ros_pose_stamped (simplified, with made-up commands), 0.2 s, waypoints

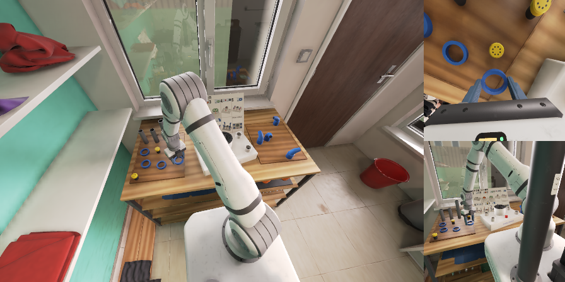R 517 238 66, 1 0 -100, 50 -87 0, 57. Base. Head -12 49. Camera 0 135 790, 65 -13 -75, -20 -98 0
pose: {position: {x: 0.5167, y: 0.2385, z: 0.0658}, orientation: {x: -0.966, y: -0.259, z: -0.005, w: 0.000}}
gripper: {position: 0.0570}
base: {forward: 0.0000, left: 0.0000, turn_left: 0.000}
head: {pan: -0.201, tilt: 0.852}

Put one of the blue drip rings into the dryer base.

pose: {position: {x: 0.5294, y: 0.1889, z: 0.0998}, orientation: {x: -0.966, y: -0.257, z: -0.005, w: 0.000}}
gripper: {position: 0.0461}
base: {forward: 0.0002, left: 0.0000, turn_left: 0.000}
